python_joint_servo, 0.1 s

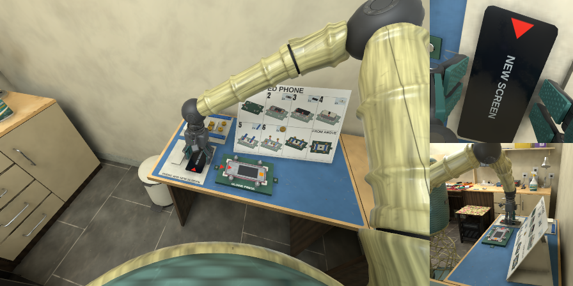R joints 116 14 53 110 -72 -55 -82, 633 68 27, 0 0 -100, 29 96 0, 81. Torso joints 552. Base. Head 0 46. Camera 131 0 622, 70 0 -72, 0 -100 0
arm.servo_j([2.023, 0.250, 0.924, 1.913, -1.263, -0.967, -1.432])
arm.gripper.move(0.081)
torso.move(0.552)
base.move(0.000, 0.000, 0.000)
head.move(0.000, 0.798)

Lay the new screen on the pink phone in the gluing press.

arm.servo_j([2.022, 0.250, 0.924, 1.912, -1.263, -0.967, -1.434])
arm.gripper.move(0.066)
